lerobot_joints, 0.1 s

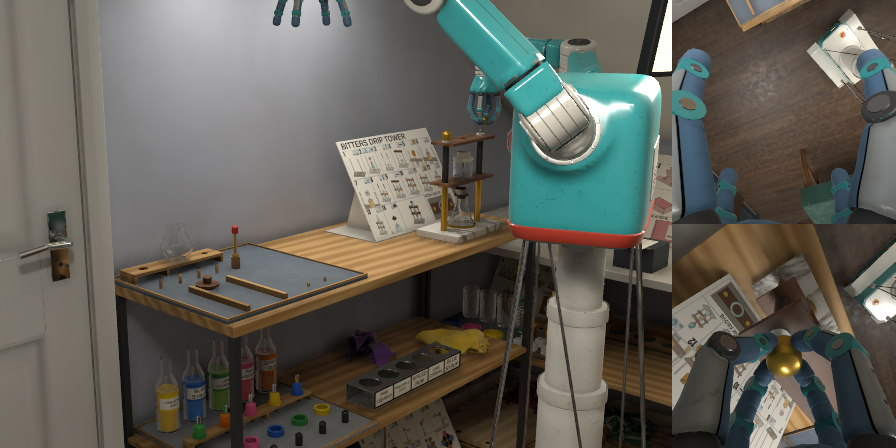R joints 62 100 -61 66 -77 95 77, 367 -689 1178, 0 0 -100, 8 100 0, 19, tips 0 -16 123, 16 0 123, 0 17 123, -17 0 123. L joints 139 32 -145 27 -18 115 -81, 503 238 1467, 0 0 -100, 0 -100 0, 126, tips 0 73 123, 73 0 123, 0 -73 123, -73 0 123. Torso joints 560. Base. Camera -188 1833 1493, 36 -90 -24, -93 -37 0
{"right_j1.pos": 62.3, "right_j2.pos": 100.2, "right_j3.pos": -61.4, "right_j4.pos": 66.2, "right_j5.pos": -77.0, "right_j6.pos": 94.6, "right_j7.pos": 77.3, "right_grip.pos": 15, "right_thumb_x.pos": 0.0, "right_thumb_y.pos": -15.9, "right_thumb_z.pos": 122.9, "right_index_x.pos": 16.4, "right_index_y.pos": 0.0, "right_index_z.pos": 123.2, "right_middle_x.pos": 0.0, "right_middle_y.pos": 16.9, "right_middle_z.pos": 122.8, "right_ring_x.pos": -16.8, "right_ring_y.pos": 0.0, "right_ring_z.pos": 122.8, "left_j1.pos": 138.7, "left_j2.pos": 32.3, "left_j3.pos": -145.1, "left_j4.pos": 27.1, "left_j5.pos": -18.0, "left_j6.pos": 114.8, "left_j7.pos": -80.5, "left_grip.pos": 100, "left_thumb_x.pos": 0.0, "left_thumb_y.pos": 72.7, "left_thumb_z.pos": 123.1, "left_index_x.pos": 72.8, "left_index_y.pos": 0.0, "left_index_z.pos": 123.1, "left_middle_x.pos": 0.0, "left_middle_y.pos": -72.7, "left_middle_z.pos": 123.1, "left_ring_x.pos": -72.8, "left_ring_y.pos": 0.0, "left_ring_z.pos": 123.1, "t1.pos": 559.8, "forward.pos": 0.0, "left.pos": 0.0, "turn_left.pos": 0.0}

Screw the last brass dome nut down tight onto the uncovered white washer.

{"right_j1.pos": 61.9, "right_j2.pos": 100.1, "right_j3.pos": -61.6, "right_j4.pos": 66.3, "right_j5.pos": -76.8, "right_j6.pos": 94.0, "right_j7.pos": 77.1, "right_grip.pos": 4, "right_thumb_x.pos": 0.0, "right_thumb_y.pos": -3.0, "right_thumb_z.pos": 116.7, "right_index_x.pos": 0.4, "right_index_y.pos": 3.0, "right_index_z.pos": 114.4, "right_middle_x.pos": -2.0, "right_middle_y.pos": -1.0, "right_middle_z.pos": 113.8, "right_ring_x.pos": -2.8, "right_ring_y.pos": 3.0, "right_ring_z.pos": 115.9, "left_j1.pos": 138.5, "left_j2.pos": 32.3, "left_j3.pos": -145.2, "left_j4.pos": 26.5, "left_j5.pos": -18.1, "left_j6.pos": 115.2, "left_j7.pos": -80.3, "left_grip.pos": 100, "left_thumb_x.pos": 0.0, "left_thumb_y.pos": 72.7, "left_thumb_z.pos": 123.1, "left_index_x.pos": 72.8, "left_index_y.pos": 0.0, "left_index_z.pos": 123.1, "left_middle_x.pos": 0.0, "left_middle_y.pos": -72.8, "left_middle_z.pos": 123.1, "left_ring_x.pos": -72.8, "left_ring_y.pos": 0.0, "left_ring_z.pos": 123.1, "t1.pos": 559.9, "forward.pos": 0.0, "left.pos": 0.0, "turn_left.pos": 0.0}
